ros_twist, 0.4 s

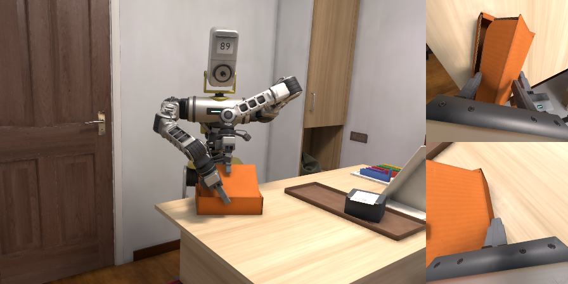R 593 16 61, -3 54 -84, 100 6 0, 0. L 470 22 132, 35 2 -94, 94 6 35, 66. Base. Camera 1758 -73 507, -98 3 -20, 2 100 4

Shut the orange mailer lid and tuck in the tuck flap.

right_twist: {linear: {x: 0.000, y: 0.000, z: 0.000}, angular: {x: 0.00, y: 0.00, z: 0.00}}
right_gripper: {position: 0.000}
left_twist: {linear: {x: -0.001, y: 0.000, z: -0.065}, angular: {x: -0.01, y: -0.03, z: 0.00}}
left_gripper: {position: 0.065}
cmd_vel: {linear: {x: 0.000, y: 0.000}, angular: {z: 0.000}}
